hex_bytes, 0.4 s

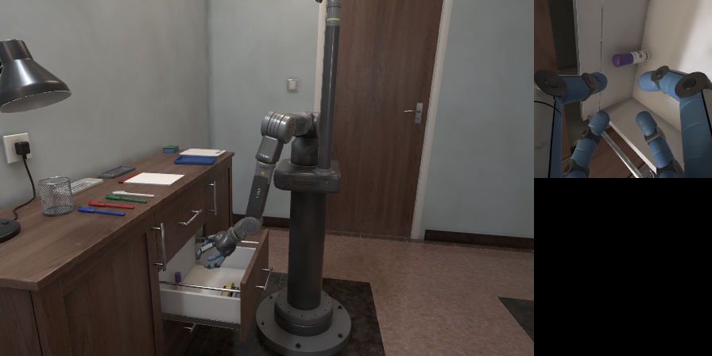R -234 648 1193, -75 65 13, 39 59 -71, 48, tips 0 -32 146, 32 0 147, 0 32 146, -32 0 146. Camera 1164, 0 26 97, 100 -2 0

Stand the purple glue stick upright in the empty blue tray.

81285BA3481D8028FAADE800800800800800800800800800800800800
